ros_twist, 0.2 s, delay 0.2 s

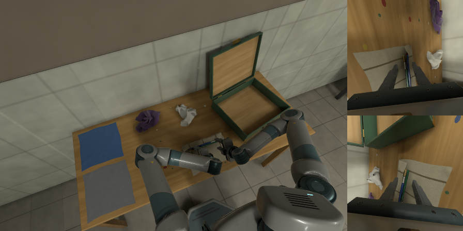R 504 -174 57, 65 0 -76, -76 0 -65, 51. L 505 -23 58, 64 0 -77, 77 -1 64, 50. Base. Camera 139 231 1168, 52 -16 -84, -36 -93 -4

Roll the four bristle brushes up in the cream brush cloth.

right_twist: {linear: {x: 0.046, y: 0.002, z: -0.007}, angular: {x: -0.01, y: 0.69, z: 0.01}}
right_gripper: {position: 0.063}
left_twist: {linear: {x: 0.050, y: 0.001, z: -0.003}, angular: {x: 0.01, y: 0.68, z: 0.01}}
left_gripper: {position: 0.062}
cmd_vel: {linear: {x: 0.000, y: 0.000}, angular: {z: 0.00}}
